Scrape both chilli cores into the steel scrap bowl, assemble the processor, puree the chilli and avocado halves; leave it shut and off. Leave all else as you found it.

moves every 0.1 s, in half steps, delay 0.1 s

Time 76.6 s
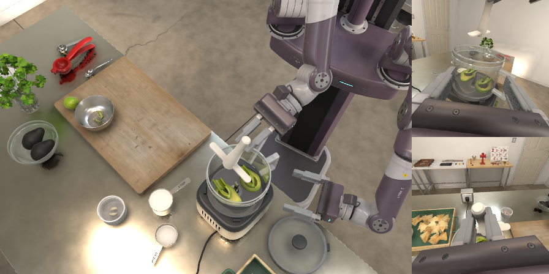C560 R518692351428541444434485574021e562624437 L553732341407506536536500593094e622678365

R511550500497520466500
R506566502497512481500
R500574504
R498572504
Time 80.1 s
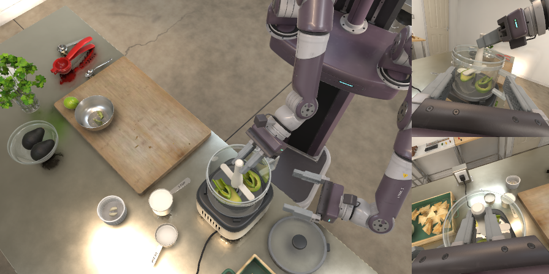C560 R517722351433555450441502580021e560636424 L553732341407506536536500593094e622678365

R499502502
hold
R500502504
R500502504
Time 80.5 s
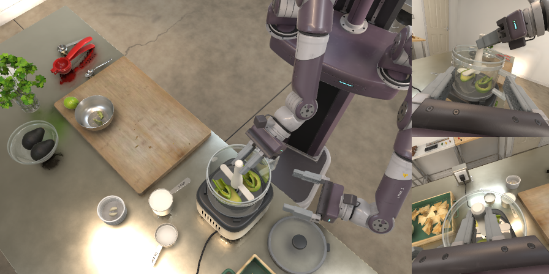C560 R517723351433555450441502580021e560637423 L553732341407506536536500593094e622678365

R500504504
R498508504
R498510504
R499498502
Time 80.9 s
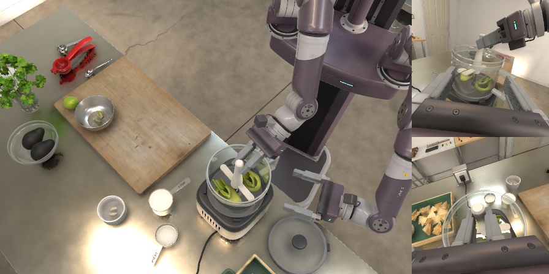C560 R517723351433554449441502581021e560637423 L553732341407506536536500593094e622678365

hold
hold
hold
hold
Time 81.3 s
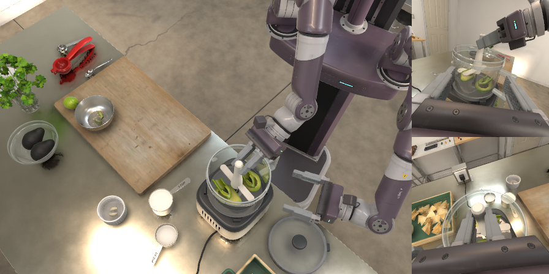C560 R517723351433555450441501581021e560637423 L552732340407506536536500593094e622678365

hold
R500498504
R500498504
hold
hold
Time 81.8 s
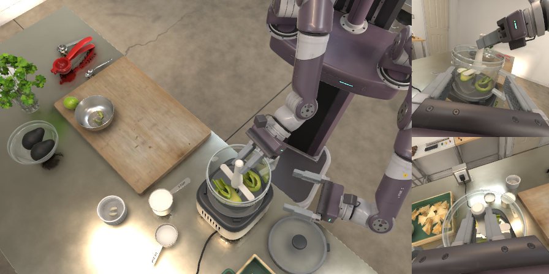C560 R517723351433555450441502580021e560637423 L553732341407506536536500593094e622678365

R500500504
R500502504
hold
R499506502
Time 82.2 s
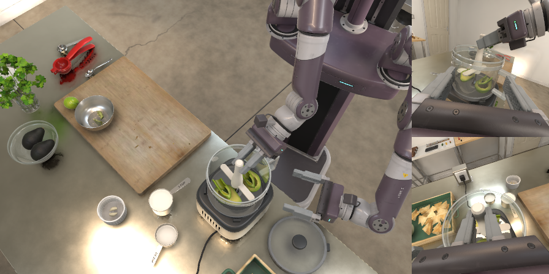C560 R517723352433555449441502580021e560637423 L553732341407506536536500593094e622678365

R499508502
R499498502500500500500
hold
hold
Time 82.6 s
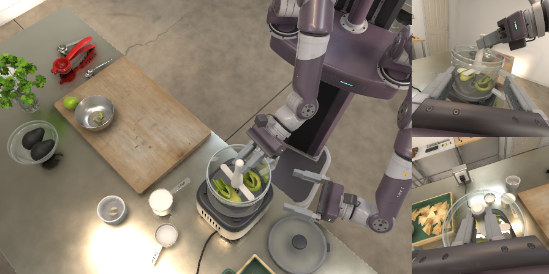C560 R517723351433554450441502581021e560637423 L553732341407506536536500593094e622678365

hold
hold
hold
R500498504
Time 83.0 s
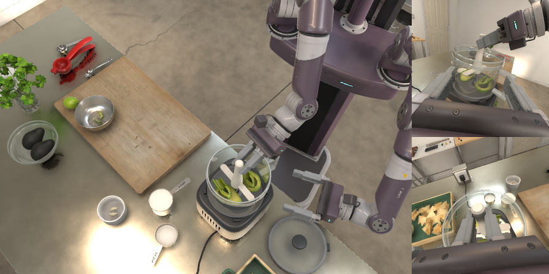C560 R517723351433555450441502581021e560637423 L553732341407506536536500593094e622678365

R500498504
hold
hold
R501500503
R501502503
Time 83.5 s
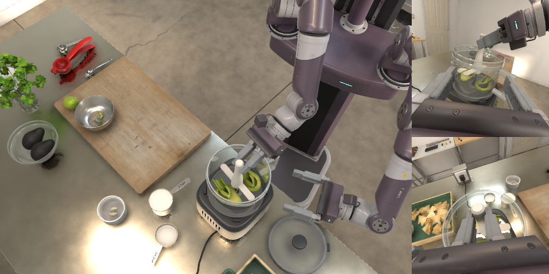C560 R517723352433555450441502581021e560637423 L553732341407506536536500593094e622678365

hold
R498504504
R498506504
R499498502500500500500
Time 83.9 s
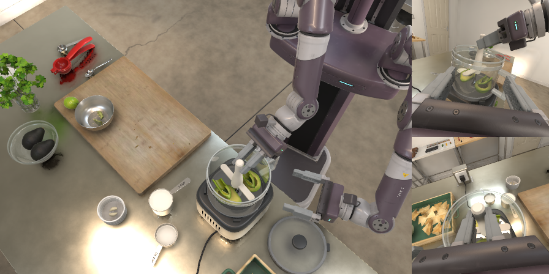C560 R518723352433554449441502581021e560637423 L553732341407506536536500593094e622678365

hold
hold
hold
hold
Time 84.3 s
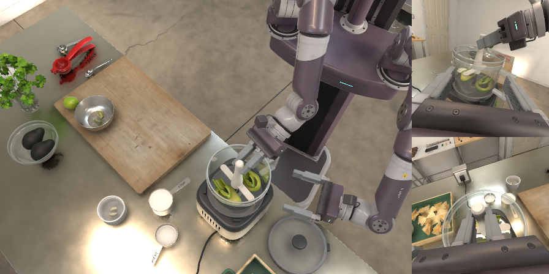C560 R517723351433554450441502581021e560637423 L553732340407506536536500593094e622678365

hold
R500498504
R500498504501500498500
hold
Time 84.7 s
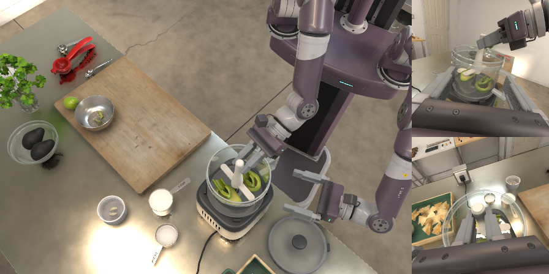C560 R518723352433554450441502581021e560637423 L553732341407506536536500593094e622678365

hold
R500500504
R501502503
hold
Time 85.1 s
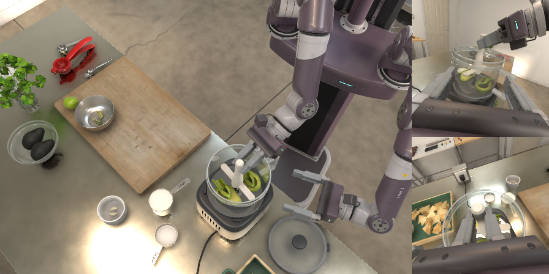C560 R518723352433555450441502581021e560637423 L553732341407506536536500593094e622678365

R499504502
R499506502
R499498502500500500500
hold
hold
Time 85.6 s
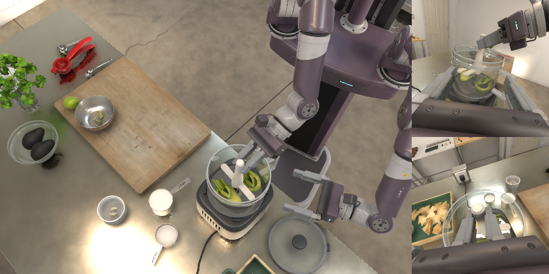C560 R518723352433554450441501581021e560637423 L553732341407506536536500593094e622678365

hold
hold
hold
hold
hold
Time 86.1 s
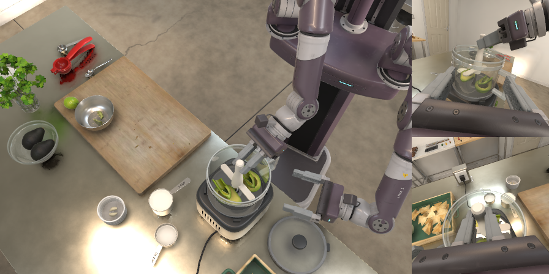C560 R518723351433555450441502581021e560637423 L553732341407506536536500593094e622678365

R498496504
R498498504500498500500
R498500504
R500502504500500500500
R501502503
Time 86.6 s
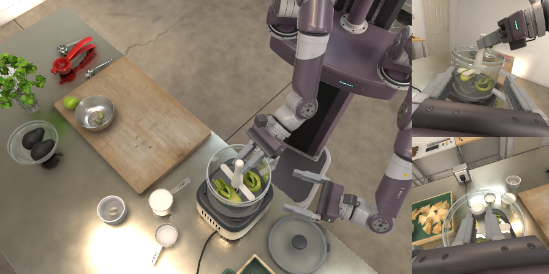C560 R517723352433554449440502580021e560637423 L553732341407506536536500593094e622678365

R499504502
R499506502
R499498502
hold
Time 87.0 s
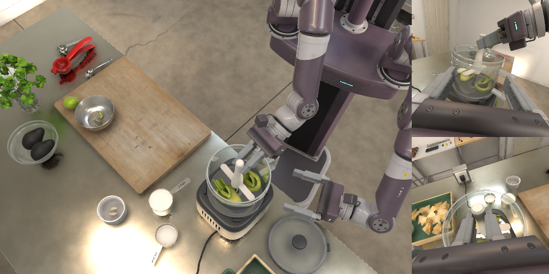C560 R518723352433554449440501580021e560637423 L553732341407506536536500593094e622678365

hold
hold
hold
hold
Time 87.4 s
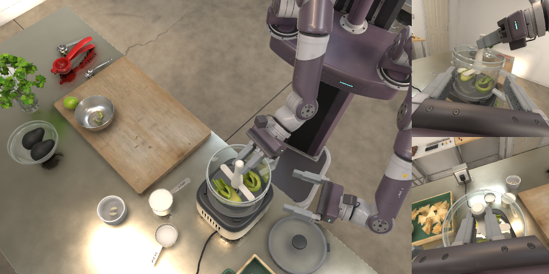C560 R517723351433555450440501580021e560637423 L553732341407506536536500593094e622678365

R500498504
R500500504
R499502502
hold
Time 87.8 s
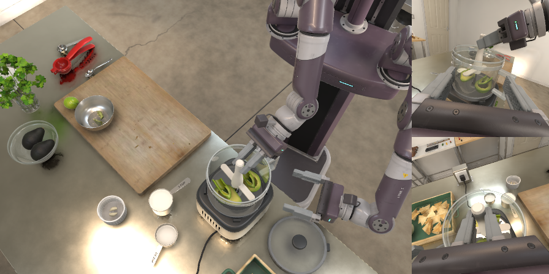C560 R518723351433554449440501580021e560637423 L553732341407506536536500593094e622678365

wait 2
R499500502
hold
R502500501
hold
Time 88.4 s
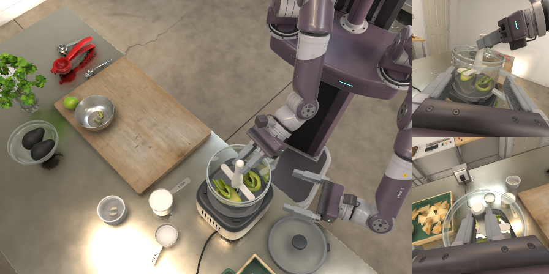C560 R518723351433555450440501580021e560637423 L553732341407506536536500593094e622678365

hold
hold
hold
R498498504498502499500
R498500504498504499500
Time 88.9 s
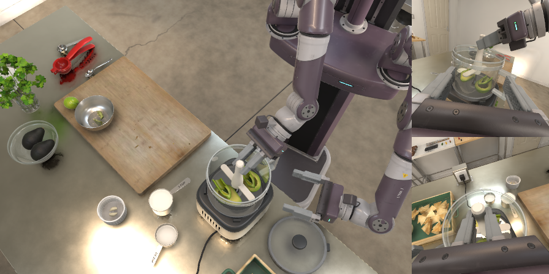C560 R518723351433555450440501580021e560637423 L553732341407506536536500593094e622678365

R498502504500504500500
R499502502
R499502502
R498502504
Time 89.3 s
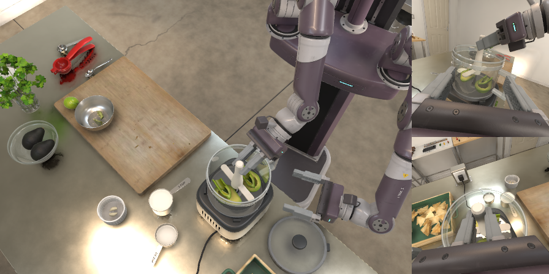C560 R518724351432555451442501582021e560638422 L553732341407506536536500593094e622678365

R498502504
R498502504
hold
R499502502
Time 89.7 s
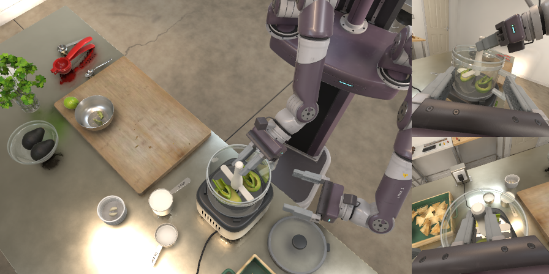C560 R517725351432555451442501582021e560638422 L553732341407506536536500593094e622678365

hold
hold
hold
R498498504498500499508
R500502504498504499500
